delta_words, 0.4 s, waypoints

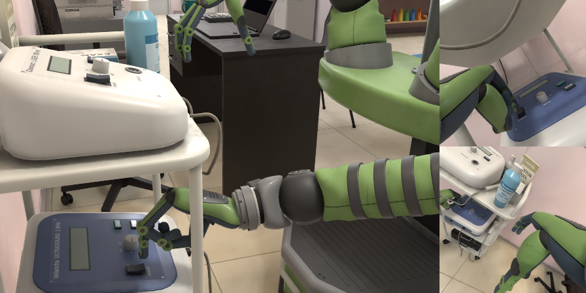R -1 195 957, 0 100 0, -95 0 -32, 118, tips 15 -28 141, 23 110 144, 6 110 144. L -112 423 598, -70 70 -10, 70 71 11, 0, tips 22 -48 91, 16 -41 144, 7 -34 81. Camera 1025, 0 39 92, 100 0 0

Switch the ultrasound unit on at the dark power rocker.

R right 0 tipaway 0 L left 4 down 17 near 1 tipaway 2 tipright 13t501499500i500500500m500500500
